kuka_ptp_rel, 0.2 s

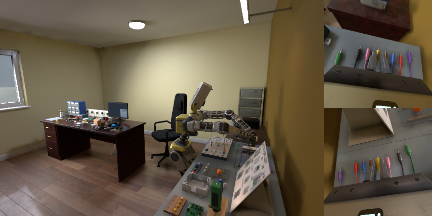R joints 96 9 -121 62 81 -102 -41, 543 -224 45, -1 -72 -69, -100 0 1, 11. L joints 98 5 -129 59 86 -97 -42, 553 218 39, 2 73 -69, 100 -3 0, 11. Torso joints 321. Base. Camera 503 -1554 671, -46 87 -17, 89 46 -2

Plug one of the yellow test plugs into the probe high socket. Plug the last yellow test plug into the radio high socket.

R: PTP_REL {A1 5.78, A2 3.24, A3 2.97, A4 5.25, A5 3.61, A6 0.39, A7 -5.17}
R: GRIP(0.0)
L: PTP_REL {A1 4.48, A2 2.05, A3 2.70, A4 3.96, A5 1.63, A6 -0.79, A7 -1.64}
L: GRIP(0.3)
